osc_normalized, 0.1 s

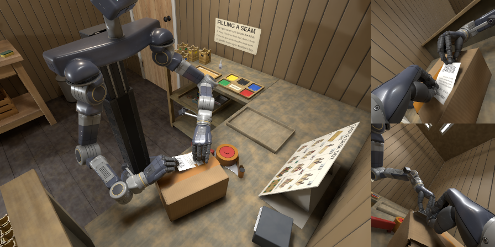R 455 -132 180, 31 85 -42, 18 38 91, 0, tips 16 27 123, 20 39 121, 5 39 121, -10 43 56, -22 42 51. L 498 -52 158, 19 -33 -92, -46 80 -38, 0, tips 15 -47 122, 22 -52 126, 4 -49 124, -13 -51 122, -28 -90 109. Base. Camera 834 -491 862, -49 55 -67, 77 64 -3

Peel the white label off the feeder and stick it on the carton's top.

[0.000, 0.000, 0.000, 0.000, 0.000, 0.000, 1.00, 0.000, 0.000, 0.000, 0.000, 0.000, 0.000, -0.001, -0.005, -0.007, 0.000, 0.000, 0.000, 0.000, 0.000, 0.000, 0.000, 0.000, 0.000, 0.000, 0.000, 0.000, 1.00, 0.000, 0.000, 0.000, 0.000, 0.000, 0.000, 0.000, 0.000, 0.000, 0.000, 0.000, 0.000, 0.000, 0.000, 0.000, 0.000, 0.000, 0.000]
